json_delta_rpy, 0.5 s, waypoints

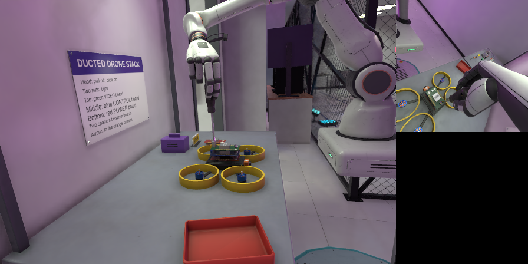R 575 68 1142, 2 1 -100, -40 92 1, 28, tips 21 37 177, 34 85 178, 9 87 179, -15 61 79, -31 59 72. Base. Camera 383 887 1215, 28 -93 -25, -96 -27 -8

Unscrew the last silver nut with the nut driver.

{"arm": {"position": {"x": -0.6, "y": -0.4, "z": 1.4}, "rotation": {"roll": 0.0, "pitch": 0.4, "yaw": -32.6}, "grip": 0.37, "thumb": {"thumb_x": -0.1, "thumb_y": -8.5, "thumb_z": -0.5}, "index": {"index_x": 0.1, "index_y": 16.0, "index_z": -0.5}, "middle": {"middle_x": 0.0, "middle_y": 14.5, "middle_z": -1.0}, "ring": {"ring_x": 0.0, "ring_y": -2.0, "ring_z": 5.1}, "little": {"little_x": 0.4, "little_y": -2.0, "little_z": 4.6}}, "base": {"forward": 0.1, "left": -0.2, "turn_left": 0.0}}
